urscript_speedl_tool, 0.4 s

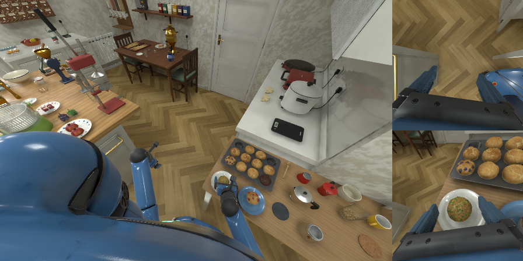R 170 790 269, 11 67 74, 99 0 -15, 94. L -265 739 376, -2 93 38, 74 26 -61, 94. Base. Camera 872, 0 77 64, 100 0 0

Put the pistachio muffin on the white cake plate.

speedl(in_tool([0.066, 0.000, -0.164, 0.00, 0.00, 0.00]), a=5) # right
rq_move(0) # right
speedl(in_tool([0.000, 0.000, 0.000, 0.00, 0.00, 0.00]), a=5) # left
rq_move(0) # left
set_base([0.000, 0.000, 0.000])
